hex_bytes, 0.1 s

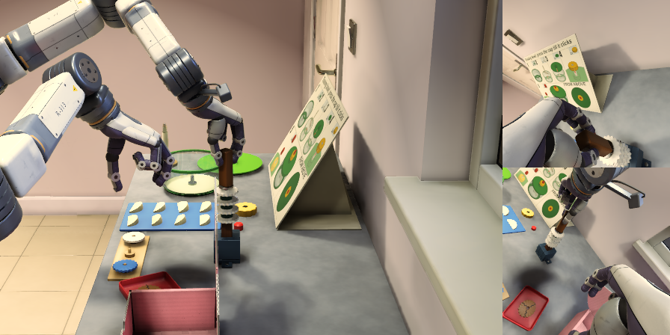R -198 469 1239, 0 100 0, 89 0 45, 58, tips 15 10 124, 24 83 126, 7 83 125, -10 40 66, -21 39 59. L -52 506 1468, 0 100 0, -69 0 -73, 18, tips 15 -30 124, 24 -63 125, 6 -63 125, -10 -43 56, -22 -42 51. Base. Camera 736, 0 34 94, 100 0 0

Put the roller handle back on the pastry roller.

8008008008008008006538008008008008008008008008008008008008008008008008008007FB7FEA6DF7A800800800800800800800800800800800800800800800800800800
